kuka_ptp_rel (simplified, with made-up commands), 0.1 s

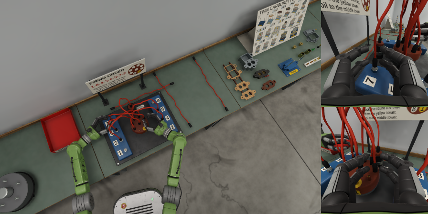R joints 22 -3 57 47 97 -80 39, 685 -201 156, 72 67 -18, 68 -74 0, 25, tips 18 -20 146, 18 20 146, -18 20 146, -18 -20 147. L joints 6 14 40 39 102 -72 26, 727 45 139, 57 -81 -9, -82 -58 0, 25, tips 19 20 147, 18 -21 147, -18 -20 146, -18 21 147. Torso joints 613. Base. Camera 351 -188 1354, 31 -9 -95, -20 -98 3

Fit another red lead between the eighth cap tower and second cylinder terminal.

R: PTP_REL {A1 1.54, A2 -1.50, A3 1.33, A4 1.16, A5 0.95, A6 -2.17, A7 1.40}
R: GRIP(22.1)
L: PTP_REL {A1 1.30, A2 -2.15, A3 1.84, A4 1.61, A5 0.18, A6 -1.81, A7 1.86}
L: GRIP(22.6)
